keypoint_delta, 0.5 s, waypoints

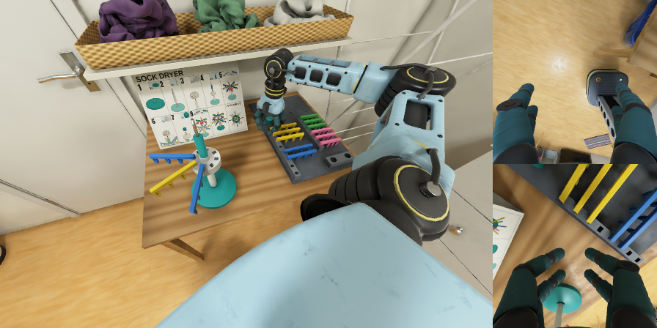R 83 429 488, -4 100 -2, 82 2 -57, 27, tips 19 -22 131, 19 22 131, -19 22 131, -19 -22 131. L -483 336 -68, 0 100 0, 79 0 62, 112, tips 19 66 131, 19 -66 131, -19 -66 131, -19 66 131. Base. Head -38 54. Camera 573, 0 81 59, 100 0 0

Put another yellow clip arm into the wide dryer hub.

R594559539521501524477499480t500499500i500500500m500500500r500500499 L500500500500500500500500500 B500500500
